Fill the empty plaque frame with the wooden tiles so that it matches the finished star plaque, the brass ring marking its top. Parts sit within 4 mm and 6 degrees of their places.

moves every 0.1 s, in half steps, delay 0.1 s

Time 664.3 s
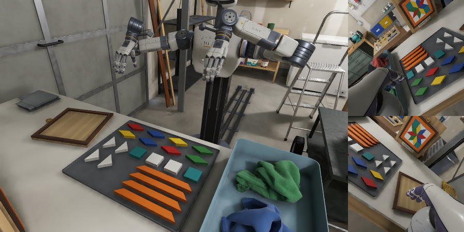C531 R444590515500600500454500411096t515488623i521606624m504606625r487607622l472604602e436584605 L542575459500600500546500589096t515512623i521394624m504394625r487393622l472396602e632553464

hold
Rm500498500
Ri498500500m500481499r500489501l500498501
Ri496500500m500456485r500458494l502476507
Ri495500500m502445462r502436467l506446496
Rm502458456r503449447l507439468
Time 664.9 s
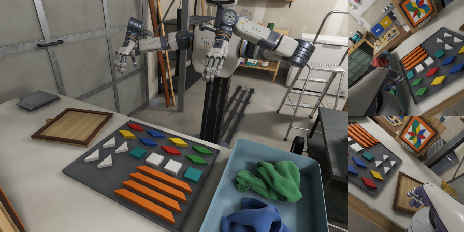C531 R444590515500600500454500411086t515488623i518605624m504573618r487578620l473590608e436584605 L542575459500600500546500589096t515512623i521394624m504394625r487393622l472396602e632553464

Ri498500500m502482468r502476456l504462454
Rl502488463
Rm500499494l500500483
Rm500500496r500501495l501500494
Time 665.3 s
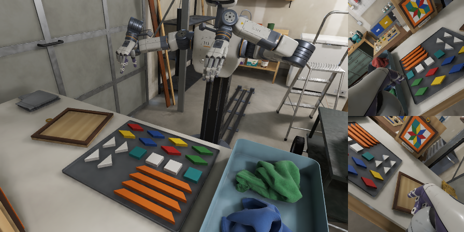C531 R444590515500600500454500411072t515488623i516605624m506544578r490539571l478539563e436584605 L542575459500600500546500589096t515512623i521394624m504394625r487393622l472396602e632553464

R500494500r500500498 L500494500
R500480500r500500498e500482500 L500480500e500482500
R500464500r500500499e500464500 L500464500e500464500
R500454500e500454500 L500454500e500454500
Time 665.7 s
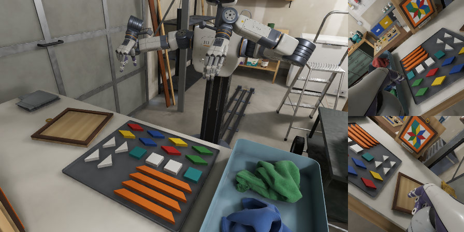C531 R444587515500600500454500411072t515488623i516605624m506544575r490540568l479539559e436583605 L542572459500600500546500589096t515512623i521394624m504394625r487393622l472396602e632551464

R502454501e500456500 L502454501e500456500
R500462500e500458503 L500462500e500460500
R500480500e500474503 L500480500e500476500
L500496500e500492500
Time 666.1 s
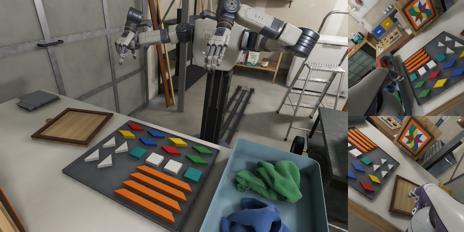C531 R444578515500600500454500411072t515488623i516605624m506544575r490540567l479539559e436574605 L542563459500600500546500589096t515512623i521394624m504394625r487393622l472396602e632542464

hold
hold
hold
hold
B504500500
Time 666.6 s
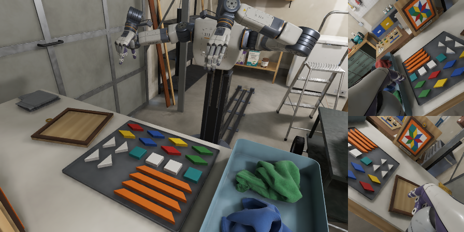C531 R444578515500600500454500411072t515488623i516605624m506544575r490540567l479539559e436572605 L542563459500600500546500589096t515512623i521394624m504394625r487393622l472396602e632541464

B515500500
B528500500
B540500500
B549500501
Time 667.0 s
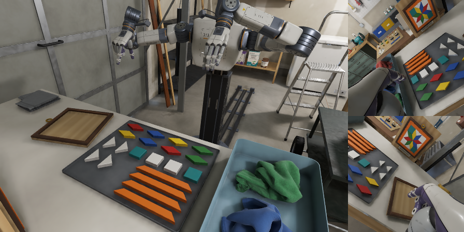C531 R441577509500600499454499411072t515488623i516605624m506544575r490540567l479539559e433572600 L539562452500600500546501589096t515512623i521394624m504394625r487393622l472396602e629541459

B558500501
B561500500
B563500500
B560500501
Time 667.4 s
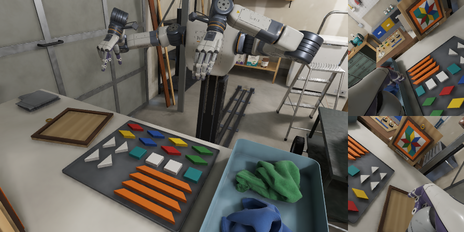C531 R429578485500600500454500411072t515488623i516605624m506544575r490540567l479539559e422572578 L527563429500600500546500589096t515512623i521394624m504394625r487393622l472396602e618541437

B556500501
B548500500
B539500500
B527499500
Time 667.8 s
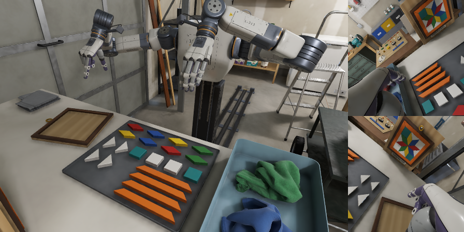C531 R418578463500600500455500411072t515488623i516605624m506544575r490540567l479539559e411572556 L516563407500600500545500589096t515512623i521394624m504394625r487393622l472396602e607541415

B514499500
hold
hold
hold
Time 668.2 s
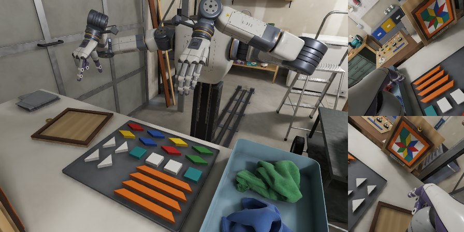C531 R416578459500600500455500411072t515488623i516605624m506544575r490540567l479539559e407572549 L514563403500600500545500589096t515512623i521394624m504394625r487393622l472396602e603541409

hold
hold
B500500500
R503500500498500499500
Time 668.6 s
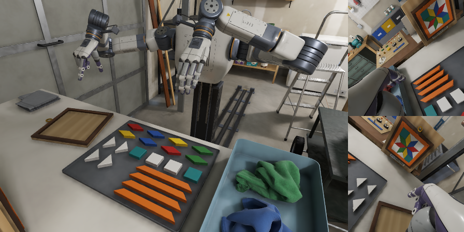C531 R416578459500600500455500411072t515488623i516605624m506544575r490540567l479539559e407572550 L514563403500600500545500589096t515512623i521394624m504394625r487393622l472396602e603541409

R510500497498500496500
R516504489495502491500
R524508478492502484500e500502497
R534512473490502480500e500498497
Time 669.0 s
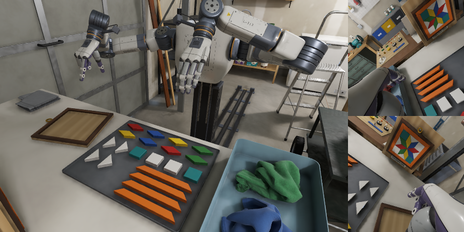C531 R419579457505600497454499411072t515488623i516605624m506544575r490540567l479539559e408573549 L514563403500600500545500589096t515512623i521394624m504394625r487393622l472396602e603541409

R542510472488504473500e501502496
R553510468486504466500e502506494
R561510464485506461500e502508494
R568510462486508453500e502508494
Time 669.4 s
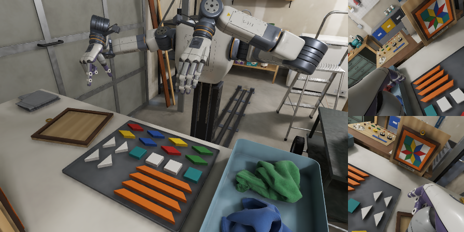C531 R429581450525596488452502412072t515488623i516605624m506544575r490540567l479539559e408574548 L514563403500600500545500589096t515512623i521394624m504394625r487393622l472396602e603541409

R575506462487510445500e502510494
R582500463489512439500e502510491
R587494463491514430500e502512494
R588488465495516422500e503512492
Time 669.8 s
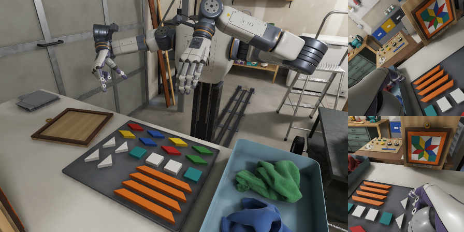C531 R447581442560577477448515416072t515488623i516605624m506544575r490540567l479539559e408576546 L514563403500600500545500589096t515512623i521394624m504394625r487393622l472396602e603541409

R586482468501518414500e503514492
R580476469506518408500e504514488
R572472470511520405500e503518492
R562468469517522397500e505516491
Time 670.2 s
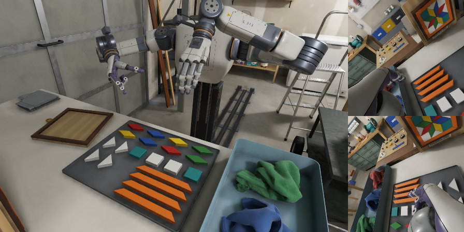C531 R466575434590527467457547423072t515488623i516605624m506544575r490540567l479539559e409579544 L514563403500600500545500589096t515512623i521394624m504394625r487393622l472396602e603541409

R549466472523522392500e506516489
R535470471530522389500e505518491
R519476469537522384500e506518489
R503482467539520381500e506518489
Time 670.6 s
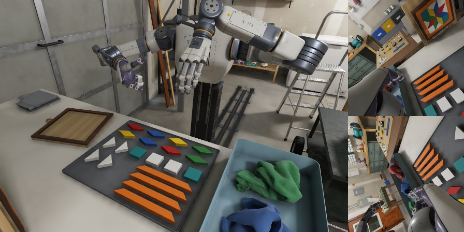C531 R475565427579464451499580439072t515488623i516605624m506544575r490540567l479539559e410582542 L514563403500600500545500589096t515512623i521394624m504394625r487393622l472396602e603541409

R490494464542520378500
R478506460546520376500
R470518457548518373500
R464528452548518370500
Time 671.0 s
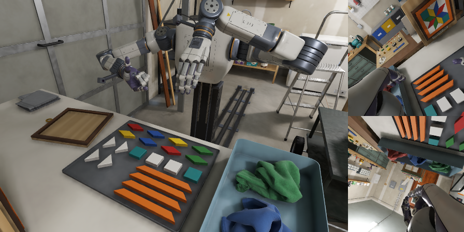C531 R470564418520436426563567460072t515488623i516605624m506544575r490540567l479539559e411586539 L514563403500600500545500589096t515512623i521394624m504394625r487393622l472396602e603541409

R462542451546520369500e513520464
R465552445547522367500e512512451
R473558444545522370500e513506441
R486566443544524372500e516500431
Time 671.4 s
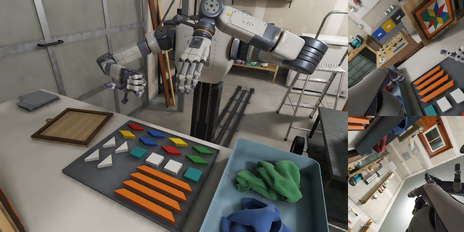C531 R460575406460477411591499460072t515488623i516605624m506544575r490540567l479539559e413590531 L514563403500600500545500589096t515512623i521394624m504394625r487393622l472396602e603541409

R501566447544526382500e519496426
R516562454542528394500e522490423
R527560462542530404500e522484423
R535554474539530417500e524478427
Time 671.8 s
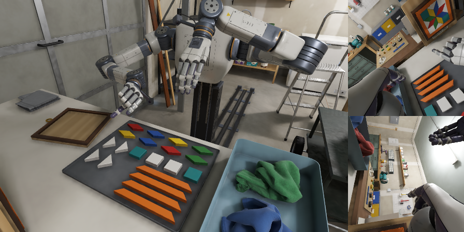C531 R460592396452544424556448435072t515488623i516605624m506544575r490540567l479539559e417589516 L514563403500600500545500589096t515512623i521394624m504394625r487393622l472396602e603541409

R542552485538532425500e524472430
R546548493539534434500e526472434
R544544502539534444500e527472440
R545538510535532451500e526472447
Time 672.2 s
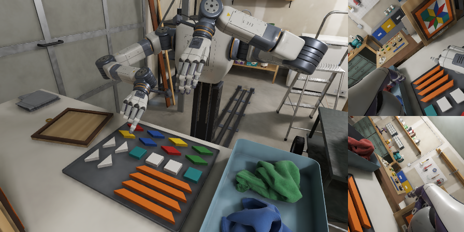C531 R470604395472583451509452413072t515488623i516606624m506544575r490540567l479539559e422584501 L514563403500600500545500589096t515512623i521394624m504394625r487393622l472396602e603541409

R543532516533532460500e525470451
R538526519532530469500e524472456
R534522521530528475500e522472462
R531518522526528480500e523474464
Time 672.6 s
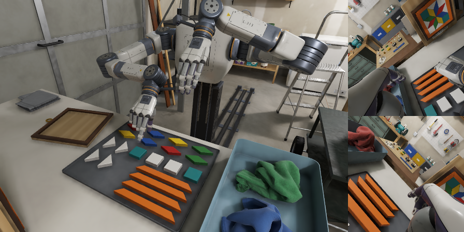C531 R479612399489597478477476406072t515488623i516606624m506544575r490540567l479539559e427579491 L514563403500600500545500589096t515512623i521394624m504394625r487393622l472396602e603541409

R528512522522524484500e521476470
R522510520519520489500e518482476
R516506518516518492500e516484479
R513504515514514495500e512486484
